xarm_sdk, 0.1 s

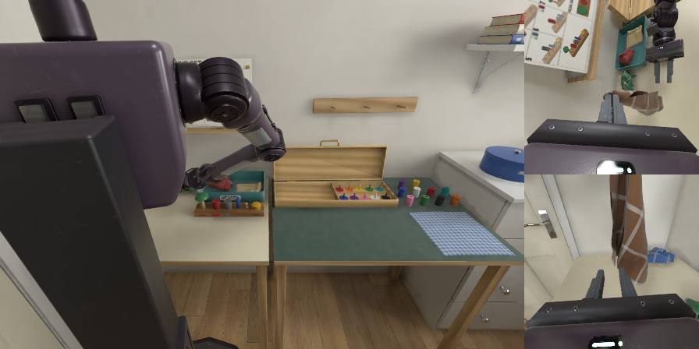R 494 72 970, 28 94 -21, 96 -28 0, 26. L 536 157 1207, 50 -62 -60, -68 15 -72, 2. Base. Camera -431 -188 1482, 86 -19 -48, -23 -97 -2
right.set_servo_cartesian([493.7, 71.6, 970.3, 179.4, -77.7, 74.1])
right.set_gripper_position(203)
left.set_servo_cartesian([536.2, 156.7, 1206.6, -130.0, -20.1, -124.8])
left.set_gripper_position(13)
base.move(0.0, 0.0, 0.0)

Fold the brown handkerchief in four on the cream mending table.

left.set_servo_cartesian([536.1, 156.7, 1206.6, -130.0, -20.1, -124.9])
left.set_gripper_position(0)
base.move(0.1, 0.2, 0.0)
